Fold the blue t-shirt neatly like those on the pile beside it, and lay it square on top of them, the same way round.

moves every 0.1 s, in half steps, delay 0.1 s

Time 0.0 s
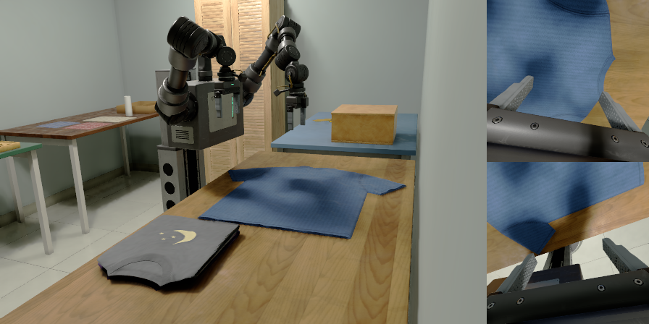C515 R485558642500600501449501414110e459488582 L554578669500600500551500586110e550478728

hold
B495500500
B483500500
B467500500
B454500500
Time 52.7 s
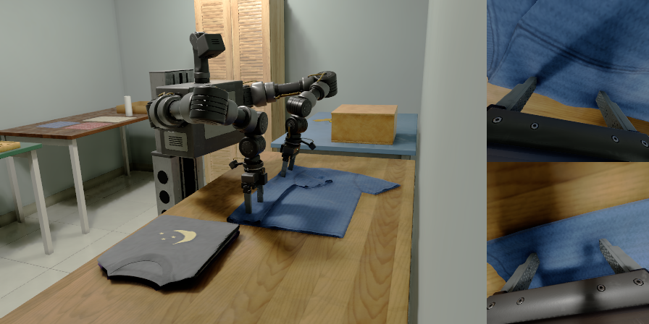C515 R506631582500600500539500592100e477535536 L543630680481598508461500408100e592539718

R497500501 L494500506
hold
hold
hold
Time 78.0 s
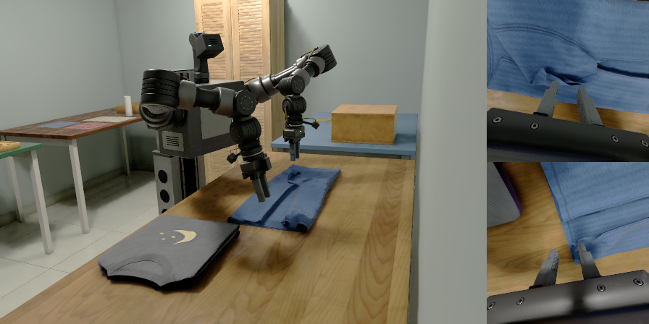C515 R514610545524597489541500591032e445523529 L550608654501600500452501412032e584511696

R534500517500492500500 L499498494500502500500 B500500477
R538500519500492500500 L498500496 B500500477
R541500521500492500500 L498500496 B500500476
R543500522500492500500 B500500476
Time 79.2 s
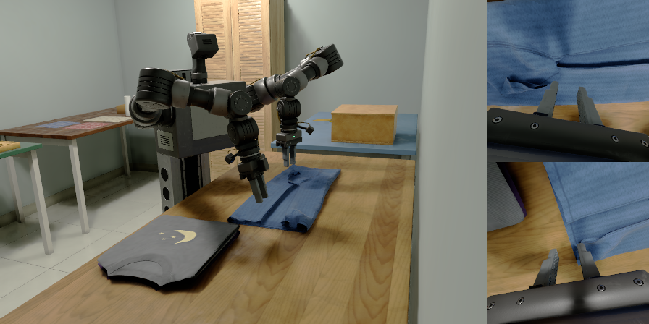C515 R512610544524597489542500591032e440523538 L542608633501600500434501425032e584511668

R535500520500492500500 L502498504500498500500 B500500484
R533500519500492500500 L501498506 B500500486
R530500516500492500500 L503500507500498500500 B500500488
R526500514500494500500 L503500507 B500500490
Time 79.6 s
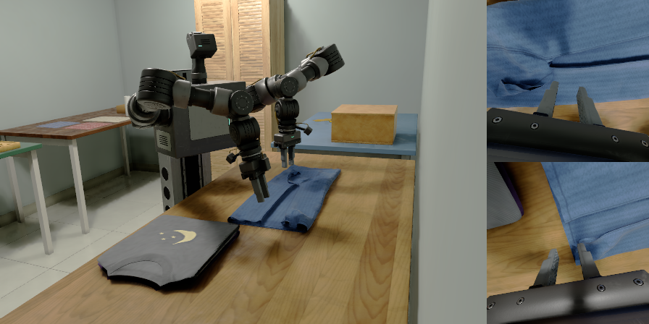C515 R513610544524597489541500591032e440523541 L540608629501600500431501427032e584511662

R523500512500496500500 L503500507500498500500 B500500492
R518498509500496500500 L503500507 B500500495
R515498507 L505500508500498500500
R513500506500498500500 L504500509
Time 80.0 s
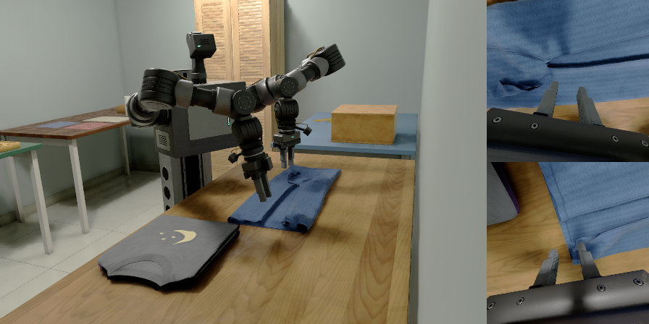C515 R515610545524597490540500592032e441523543 L540608629501600500431501428032e584511660

R510500506500498500500 L503500507500498500500
L502500504500498500500
R503500502 L501500503
hold
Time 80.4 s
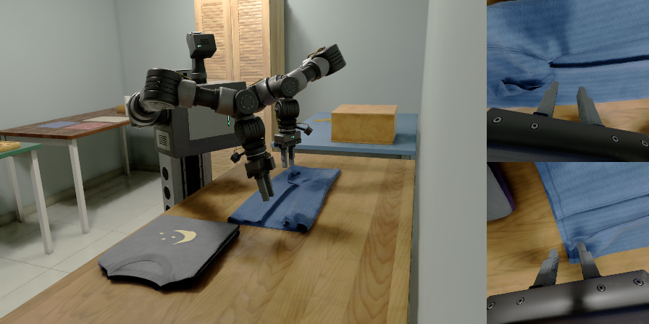C515 R517610546524597490539500592032e443523544 L540608630501600500432501427032e585511661

hold
hold
R497500501500498500500 L499500497500498500500
R494500501499496502500 L500498493500496500500
R489500502498494503500 L501498487499490502500
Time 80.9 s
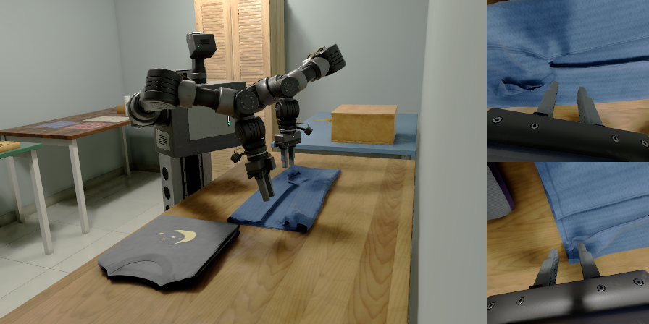C515 R517610546524597490538500592032e444523544 L540608630501600500433501426032e585511661

R485500505497490505500 L504498479499486502500
R480500506496484507500 L504498472498480503500
R476500508496480507503 L505498463498476503503
R470500510495478508500 L504498456498470503500
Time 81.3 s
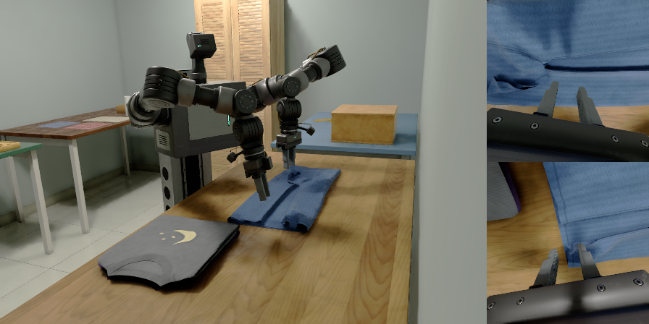C515 R514610547521597490530504595032e443522544 L541608625499600499442499419032e585512660

R468500510495476511500 L504496448497468505500
R466500509494472513500 L505496444495466504500
R469500509493472512500 L506498442495464504500
R468500510493472512500 L506498442495464504500
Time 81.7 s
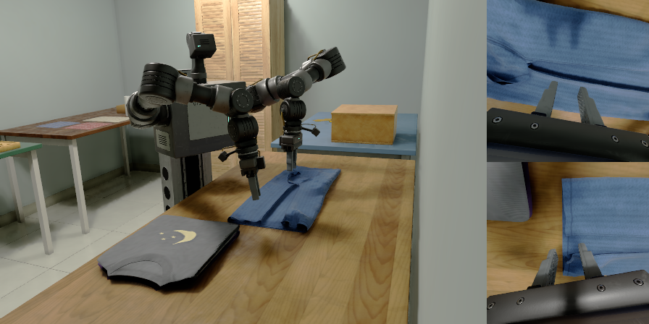C515 R507610550515598489511509599035e441520544 L542607614496600496463495407035e584514657

R468500510493472512500 L504498441497464505500e490506479
R470500510493472515500 L504498441497464505500e486506477
R473500509493472515500 L504498441495462504500e486510474
R476500508493472512500 L504500441495462504500e487512475
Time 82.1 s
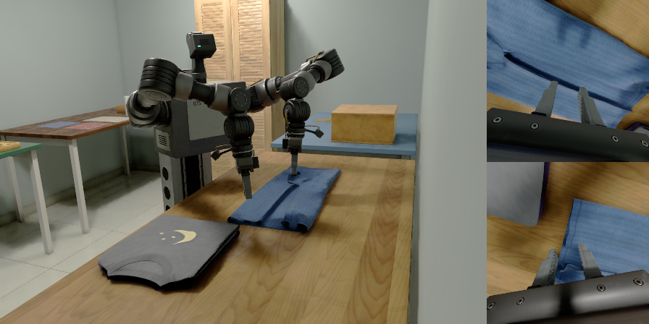C515 R500610552508599486489515598035e441517545 L543607601494600493489492401035e582515653

R479500508493472512500 L502500440497464505503
R479500508494472513500 L502500440497464505500
R479500508494472513503 L502498437495464504500
R481500507494472513500 L504498438495464504500
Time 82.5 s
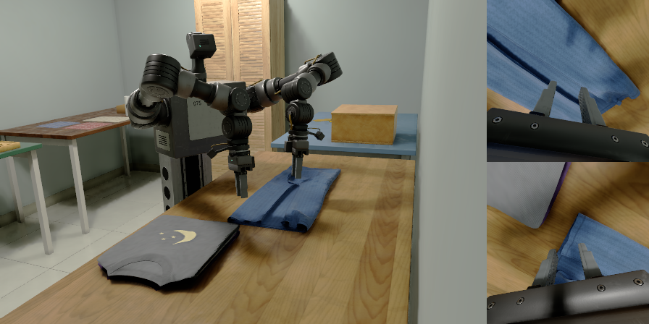C515 R496610553503598483468517593035e443514547 L543607588493599489516490402038e579518647

R484500506494472513500 L502498437495464504500
R484502506496472514500 L502500437496464507500
R484504506497472512500e513488513 L500502436495464508500
R486504508497472512500 L498504435495464508500
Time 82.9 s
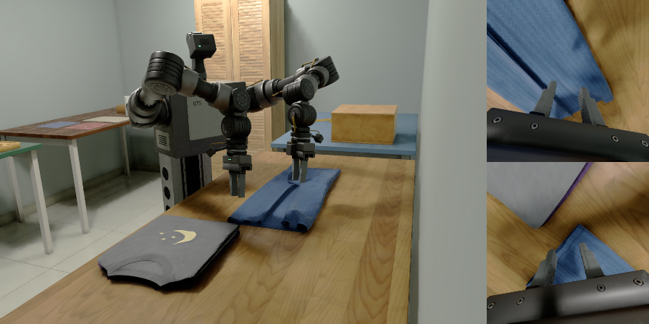C515 R492611555498598479448516584038e445513549 L544607575492599485542489410038e575521641

R487504506496472514500 L498506435496466510500
R489506507496472514500 L498510435495466511500
R488508504499472513500 L498512435495466511503
R490510505499470513500 L498516432495464511500
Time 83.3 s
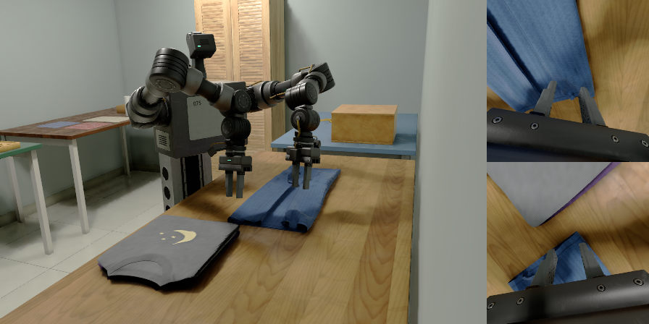C515 R490612556493597476430513571038e448511551 L543608561489597480564491423038e570527634

R490510505496472514503 L496518431495464511500
R490510505496472514500 L497518434495466511500
R492508505497474512500 L496518436495468511500
R495508504498476511500 L497518441495472508500
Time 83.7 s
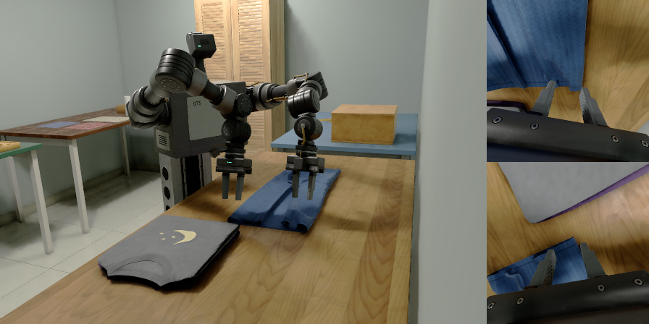C515 R488614557489595472416506554041e452511553 L543612547487596474582496442041e562534627

R495508504498480511500 L495518447496474507500
R496508502497484508500 L498512458497478505500
R499504502498488506500 L499510468497484505500
R499502502500492504500 L498506480498490503500
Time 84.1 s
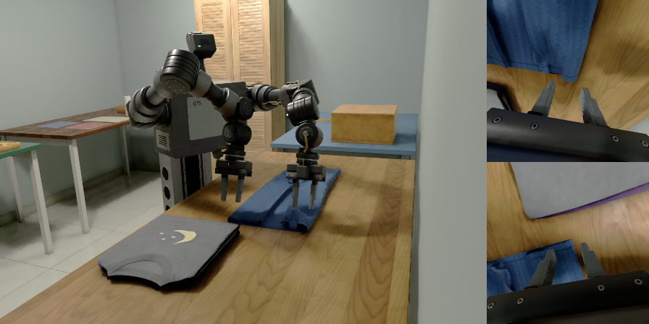C515 R487616558487594469409501542041e455512555 L542615537487594470591499458041e553540620

R502502501499494502500 L499504487499494502500
hold
L499500497
R499498502
